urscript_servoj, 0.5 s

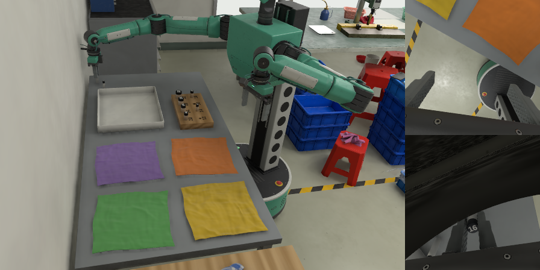R joints 86 43 -91 43 -89 85 -148, 748 -527 53, 0 0 -100, -53 -85 0, 15. L joints 111 80 -89 118 -76 107 -140, 440 427 257, 0 -1 -100, -1 -100 1, 110. Torso joints 560. Base. Camera 1269 1282 938, -47 -67 -57, -84 54 6
servoj([1.4970, 0.7504, -1.5931, 0.7555, -1.5574, 1.4799, -2.5790]) # right
rq_move(219) # right
servoj([1.9380, 1.3976, -1.5513, 2.0612, -1.3262, 1.8623, -2.4489]) # left
rq_move(0) # left
set_torso([0.560])
set_base([0.000, 0.000, 0.0000])

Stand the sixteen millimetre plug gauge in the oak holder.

servoj([1.6409, 0.7914, -1.6395, 0.8601, -1.5234, 1.5863, -2.5165]) # right
rq_move(232) # right
servoj([1.9402, 1.3964, -1.5496, 2.0600, -1.3240, 1.8654, -2.4481]) # left
set_torso([0.559])
set_base([0.000, 0.000, -0.0001])
